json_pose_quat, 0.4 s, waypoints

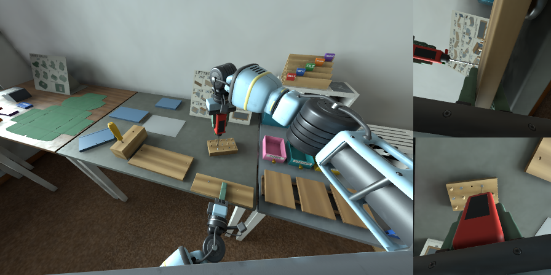R 651 -86 961, 0 -1 -100, -20 98 -1, 42. L 442 -91 794, 95 -30 1, 1 0 -100, 16. Base. Head -3 45. Camera 182 -4 1345, 71 -4 -70, -5 -100 0
{"right": {"position": [0.651, -0.086, 0.961], "rotation": [0.001, -0.099, 0.995, -0.003], "gripper": 0.042}, "left": {"position": [0.442, -0.091, 0.794], "rotation": [0.420, -0.415, 0.567, -0.574], "gripper": 0.016}, "base": [0.000, 0.000, 0.000], "head": [-0.052, 0.778]}

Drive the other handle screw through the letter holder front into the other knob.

{"right": {"position": [0.649, -0.085, 0.957], "gripper": 0.032}, "left": {"position": [0.441, -0.091, 0.795], "rotation": [0.422, -0.413, 0.568, -0.573], "gripper": 0.000}}
